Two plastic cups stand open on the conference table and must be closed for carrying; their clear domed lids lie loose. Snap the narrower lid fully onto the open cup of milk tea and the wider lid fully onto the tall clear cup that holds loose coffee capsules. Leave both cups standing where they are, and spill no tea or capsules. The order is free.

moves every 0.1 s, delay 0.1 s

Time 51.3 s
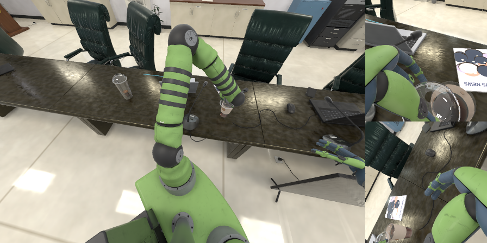C556 R641616295445531578582540542118t515472641i523610644m506610644e603529185 L582658397540587527556500417058t515512644i515411644m507466576e503547360

L518506522
L515510518
L510513512e510517512
L505514505e507515510
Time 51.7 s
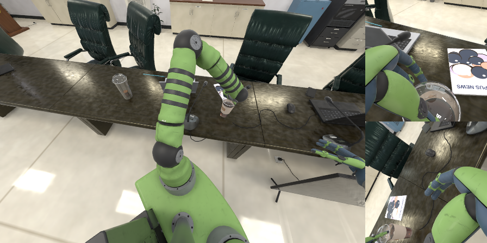C556 R641616295445531578582540542118t515472641i523610644m506610644e603529185 L589660405539588526555500417058t515512644i515411644m507466576e507552363

L501512501
L500508500
L499504500
L499502499
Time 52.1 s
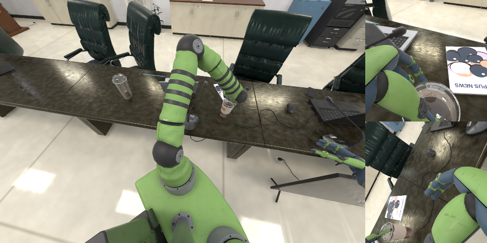C556 R641616295445531578582540542118t515472641i523610644m506610644e603529185 L591665407540588526555500417058t515512644i515411644m507466576e509556366

hold
hold
L499502499t499492502i500508500
L499503499t499484504i501516499m500500498
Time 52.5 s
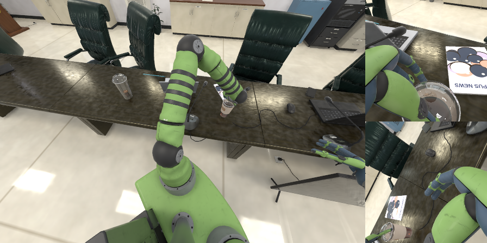C556 R641616295445531578582540542118t515472641i523610644m506610644e603529185 L591665407540588526555500416058t516512644i515412644m507466576e509556366

L499505499t499475505i501525496m500500496
L499507500i501525496
L499510500i501525496m500500496
L499513500m500500496
